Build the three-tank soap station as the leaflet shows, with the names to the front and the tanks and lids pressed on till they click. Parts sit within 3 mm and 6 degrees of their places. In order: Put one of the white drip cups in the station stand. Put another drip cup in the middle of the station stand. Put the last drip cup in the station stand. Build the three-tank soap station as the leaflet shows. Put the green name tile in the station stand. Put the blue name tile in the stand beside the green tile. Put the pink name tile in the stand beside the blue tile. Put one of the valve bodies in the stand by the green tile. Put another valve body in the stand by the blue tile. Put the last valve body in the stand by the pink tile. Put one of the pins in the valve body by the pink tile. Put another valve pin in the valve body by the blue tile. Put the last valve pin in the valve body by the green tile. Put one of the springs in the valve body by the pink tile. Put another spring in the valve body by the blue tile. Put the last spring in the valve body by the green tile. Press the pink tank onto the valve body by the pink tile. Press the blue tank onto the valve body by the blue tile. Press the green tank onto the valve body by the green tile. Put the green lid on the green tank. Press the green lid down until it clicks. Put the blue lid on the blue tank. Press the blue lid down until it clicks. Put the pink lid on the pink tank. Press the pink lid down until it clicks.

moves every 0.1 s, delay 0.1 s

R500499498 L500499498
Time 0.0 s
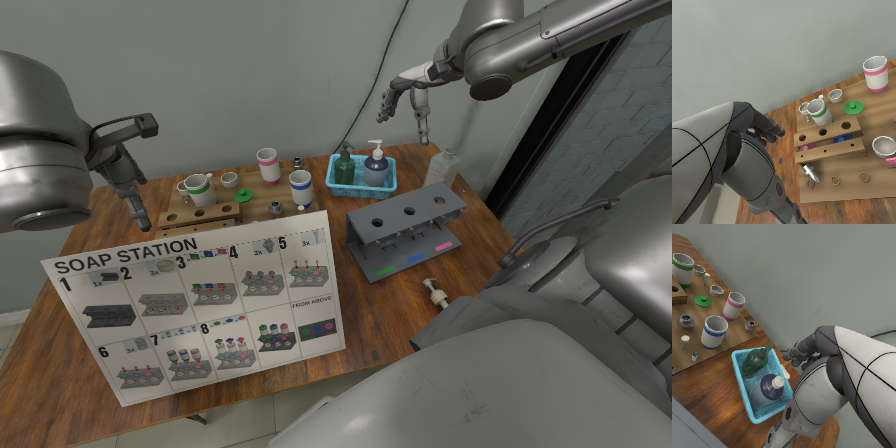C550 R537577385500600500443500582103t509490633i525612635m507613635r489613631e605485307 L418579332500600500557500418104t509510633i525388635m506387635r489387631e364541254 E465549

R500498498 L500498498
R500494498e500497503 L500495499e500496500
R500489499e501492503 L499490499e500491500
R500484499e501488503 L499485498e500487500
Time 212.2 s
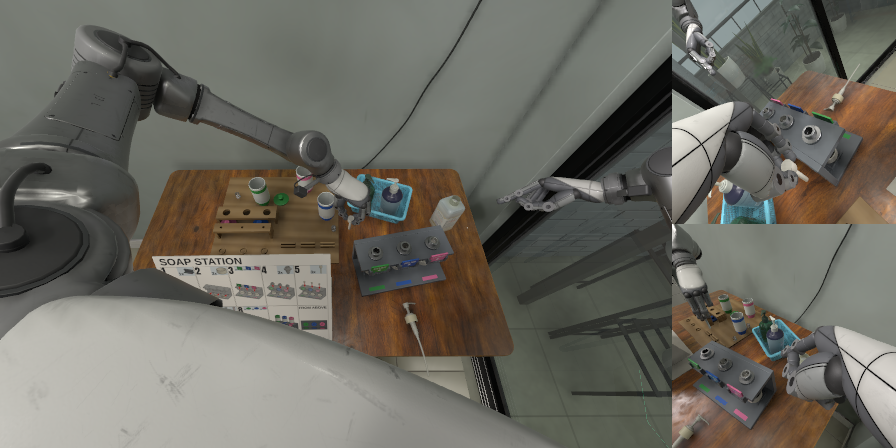C558 R614636338452582469458510590000t527585603i530614634m505543570r489540563e633598246 L513654349500600500404500528008t516462634i526436635m506439635r489453560e418557353 E522558

L537501468500509499500t499491497
L527504476500509499500t499491497
L515506485500508500500t499490497m500504498
L506504494500505500500t499490497
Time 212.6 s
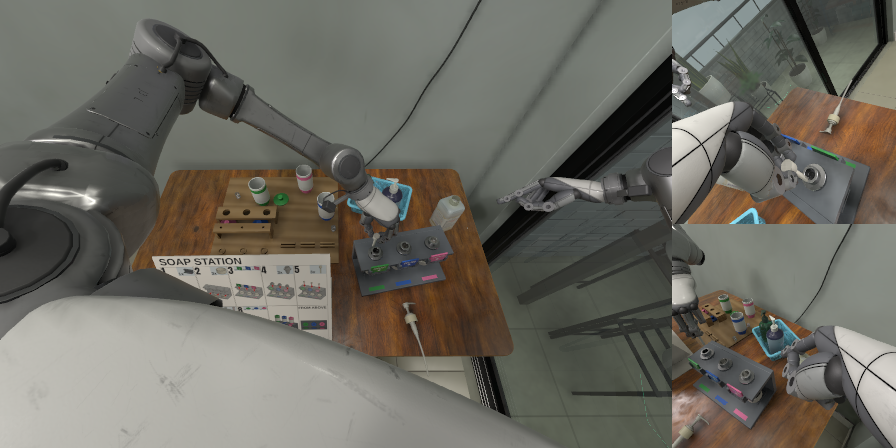C558 R614636338452582469458510590000t527585603i530614634m505543570r489540563e633598246 L528655337500600500409500541008t516462634i526436635m506439635r489453560e435558357 E522558

Lt499489497
Lt499489497
Lt499489497
Lt499490497
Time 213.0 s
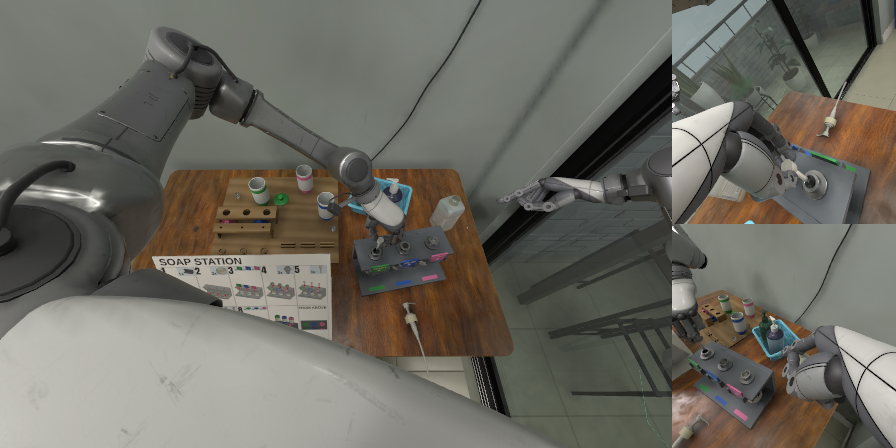C558 R614636338452582469458510590000t527585603i530614634m505543570r489540563e633598246 L530656335500600500411500545008t516462634i526436635m506439635r489453560e438560357 E522558

Lt498490497
Lt498491497
R498499500 L498500499t498492497m500503498
Lt498492498m500503499
Lt498491497i499505498
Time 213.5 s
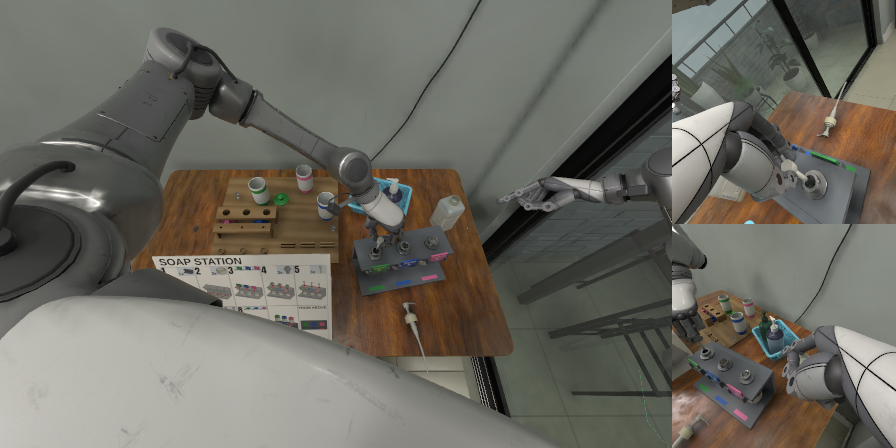C558 R614636338452582469458510590000t527585603i530614634m505543570r489540563e633598246 L530657335500600500411500545008t516463634i526437635m506439635r489453560e437560357 E522558

Lt499489497i499506498m500504499
Lt498489496m500504498
L498500500499500499500t498490497
L496503500498500498500t498490497
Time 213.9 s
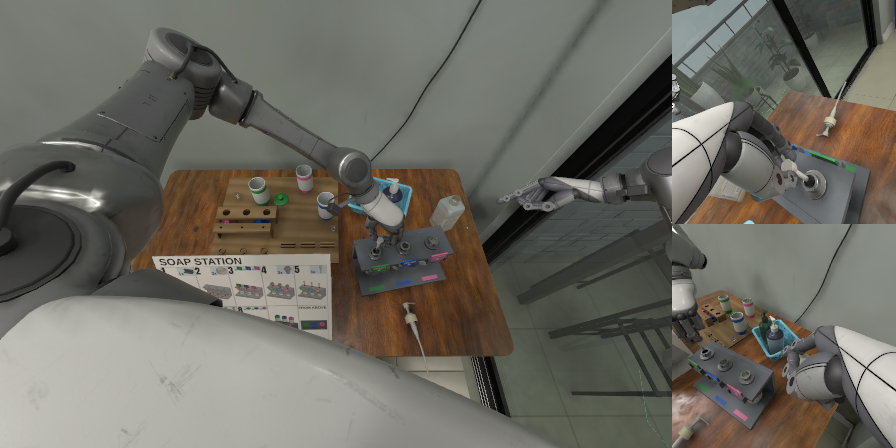C558 R614636338452582469458510590000t527585603i530614634m505543570r489540563e633598246 L530657335500600500411500545008t517462634i526436635m506439635r489453560e437560357 E522558

L496508501499500498500t498491497
R498498499 L497512500t498490497
L499514499500500499500t498490497
L500515498t498490497
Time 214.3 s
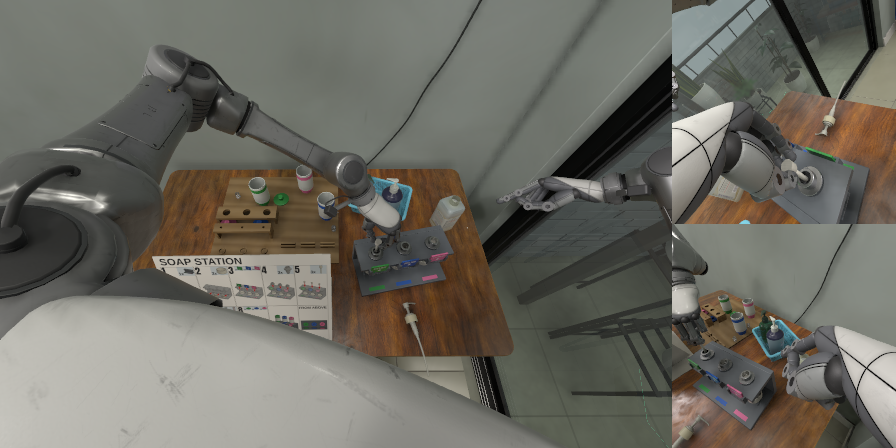C558 R614636338452582469458510590000t527585603i530614634m505543570r489540563e633598246 L529661336502600498411502545008t516462634i526436635m506439635r489453560e435565355 E522558

L500514499t498490497
L499514499t498490497
L499513499t498490497
L499511499t498490497
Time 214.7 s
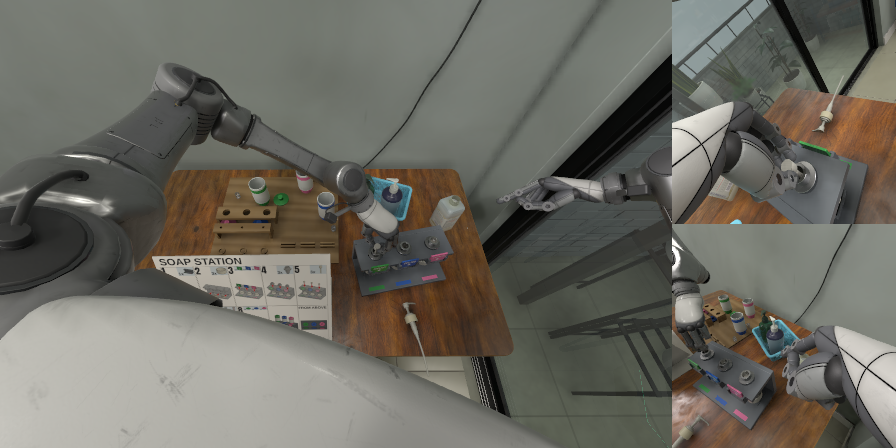C558 R613636338452582469458510590000t527585603i530614634m505543570r489540563e633598246 L529667336502600498411503545008t516462634i526436635m506439635r489453560e435571354 E522558

L499506499t498490497
L499502499t498490497
L499500499t498490497
Lt498490497
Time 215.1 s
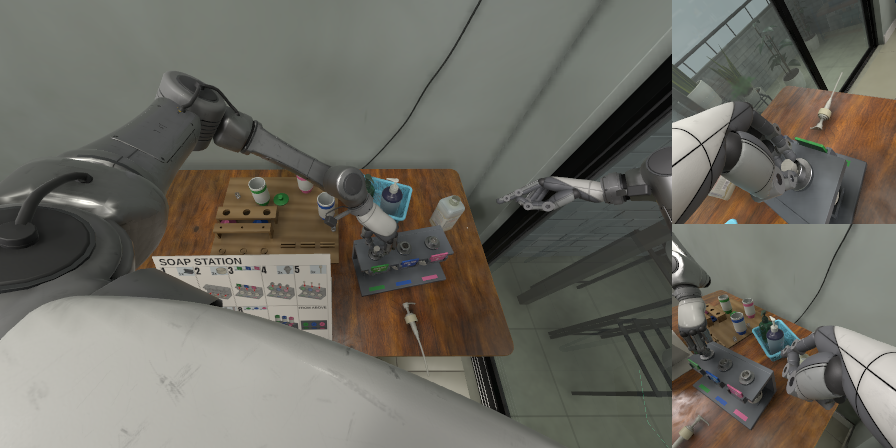C558 R614636338452582469458510590000t527585603i530614634m505543570r489540563e633598246 L529670336502600498411503545008t516462634i526436635m506439635r489453560e435574353 E522558

Lt498490497
R499499499 Lt499495498i499503499m500502499
Lt500499500i500501500m500501500
Lt500501500i500499500m500499500
Li500499500
Lt500501500i500499500m500498500
Li500499500
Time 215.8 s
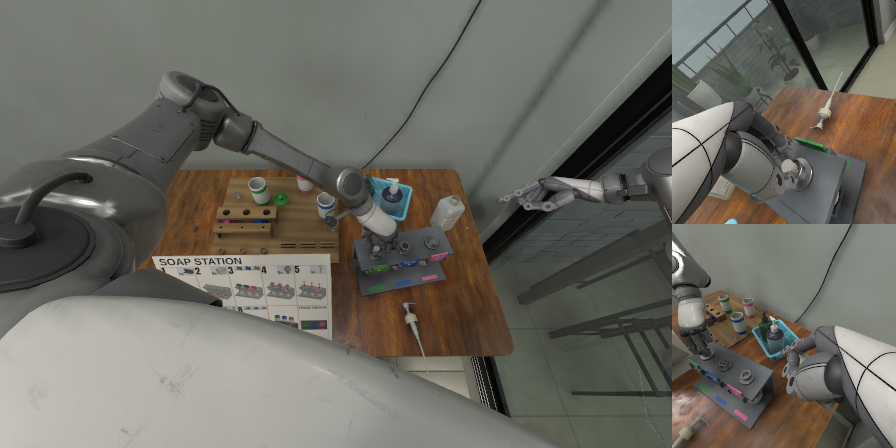C558 R614636338452582469458510590000t527585603i530614634m505543570r489540563e633598246 L529670336502600498411503545011t516464634i526435635m506438635r489453560e435574353 E522558

Lt499505500i500495500m500494500
Lt499508500i500491500m500489500r500502505
Li500493500
Lr500501506
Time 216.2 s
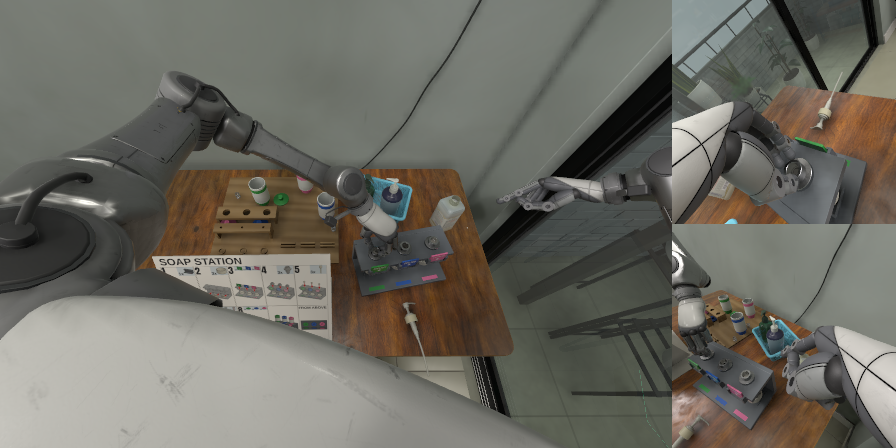C558 R614636338452582469458510590000t527585603i530614634m505543570r489540563e633598246 L529670336502600498411503545021t515468634i526430635m506432635r489454561e435574353 E522558

Lr500501506
Lr500501505
L499498499r500501504
hold
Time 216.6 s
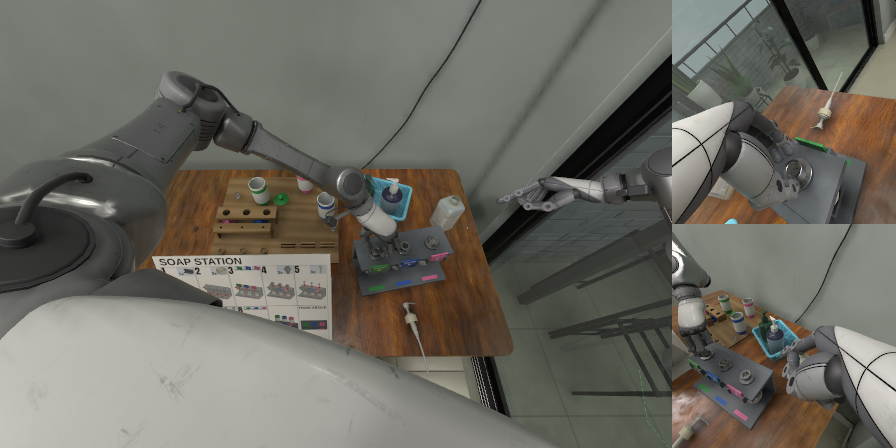C558 R614636338452582469458510590000t527585603i530614634m505543570r489540563e633598246 L529670336502600498411503545030t515472634i526427635m507426635r489456569e435574353 E522558

L497494501
L495488504
L488489513501499500500
L478498525502499500500
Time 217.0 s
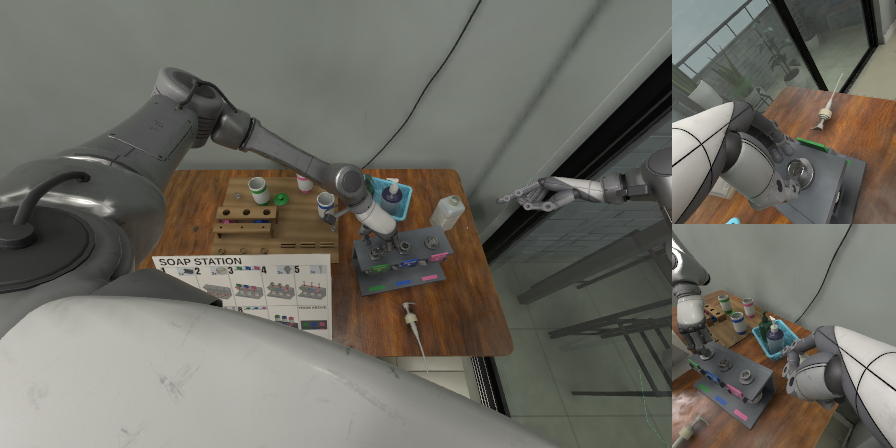C558 R614636338452582469458510590000t527585603i530614634m505543570r489540563e633598246 L528667337502600498411503545030t515472634i526427635m507426635r489456571e434572354 E522558

L471508532501499500500
L469512535501498500500
L470513535
L470514534502499500500
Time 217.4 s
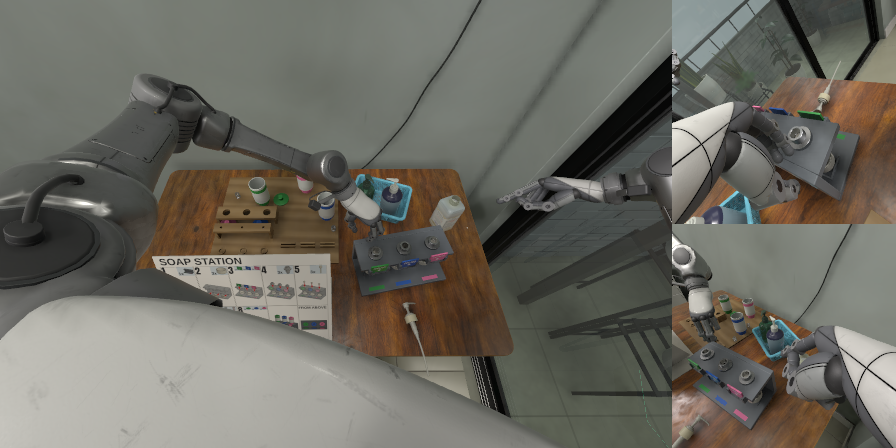C558 R614636338452582469458510590000t527585603i530614634m505543570r489540563e633598246 L518669349502600500410502543030t515472634i526427635m506426635r489456571e424574351 E522558

L471515533502499500500
L473516532502498500500
L475519529
L478523525502498500500
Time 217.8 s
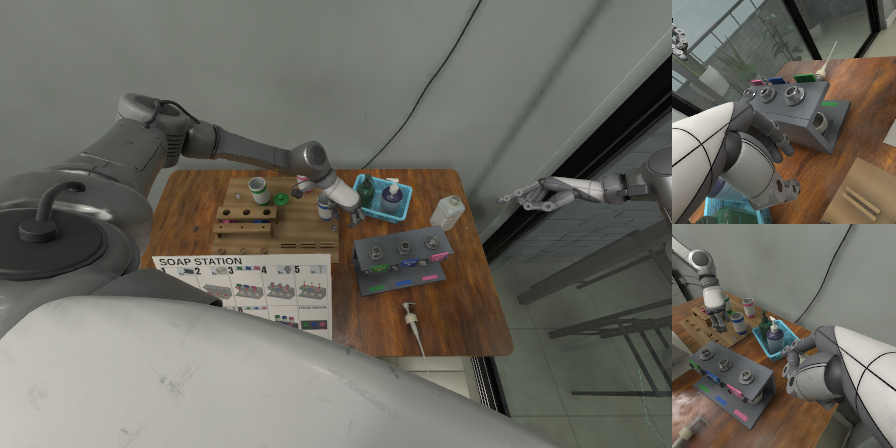C558 R614636338452582469458510590000t527585603i530614634m505543570r489540563e633598246 L506676364503600502409502542030t515472634i526427635m506426635r489456571e418580347 E522558

L484524518
L490522510502499501500
L496515504502499501500
hold
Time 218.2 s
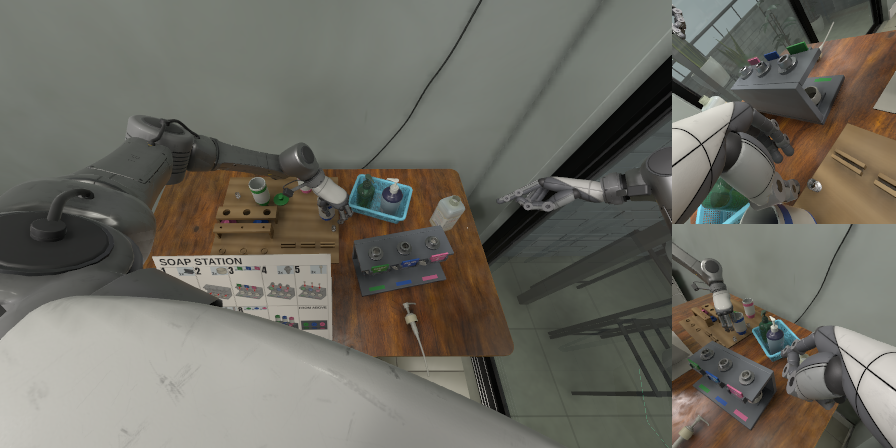C558 R614636338452582469458510590000t527585603i530614634m505543570r489540563e633598246 L499686373502600503408501540030t515473634i526427635m506426635r489456571e419588343 E522558

L500500499
hold
hold
L499511499t500499500
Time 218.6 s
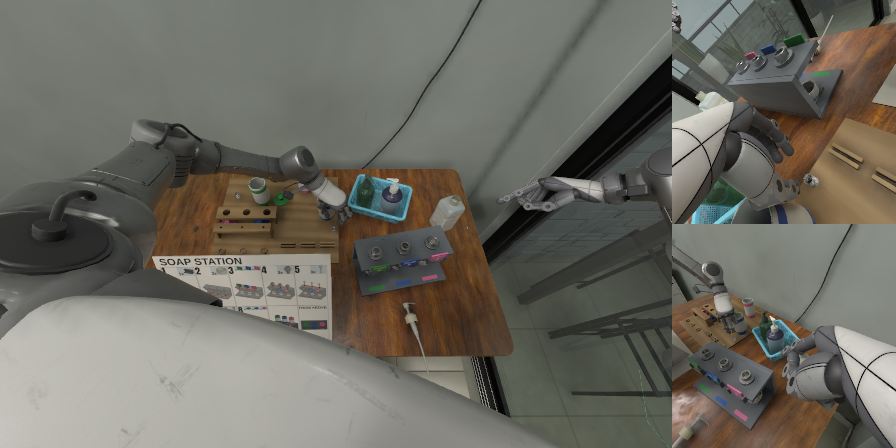C558 R614636338452582469458510590000t527585603i530614634m505543570r489540563e633598246 L499688373502600504408500540030t515473634i526427635m506426635r489456571e419589343 E522558

L499524499
L500529498
L500526499
L500520498
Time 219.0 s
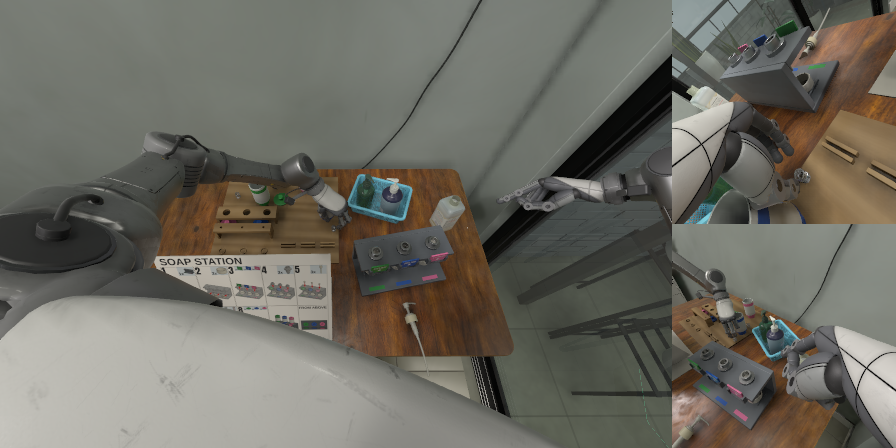C558 R614636338452582469458510590000t527585603i530614634m505543570r489540563e633598246 L498696373502600504408500540029t515472634i526427635m506426635r489456571e423595341 E522558

L500514498
L499507499
hold
hold
